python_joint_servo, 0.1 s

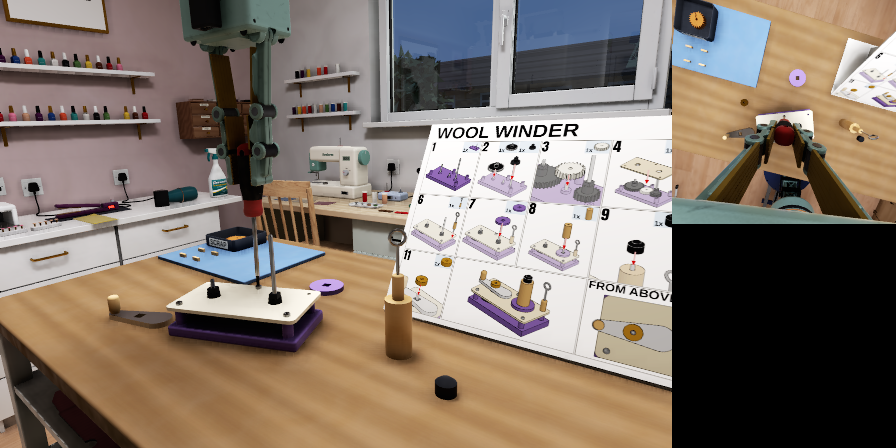R joints -10 26 117 0 37 12, 667 108 220, 0 0 -100, -5 -100 0, 31. Torso joints 160. Base. Camera 208 -296 270, 84 49 -22, 50 -87 -4
arm.servo_j([-0.168, 0.450, 2.036, -0.001, 0.654, 0.216])
arm.gripper.move(0.031)
torso.move(0.160)
base.move(0.000, 0.000, 0.000)

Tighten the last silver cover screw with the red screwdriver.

arm.servo_j([-0.169, 0.450, 2.036, 0.000, 0.654, -0.141])
arm.gripper.move(0.000)
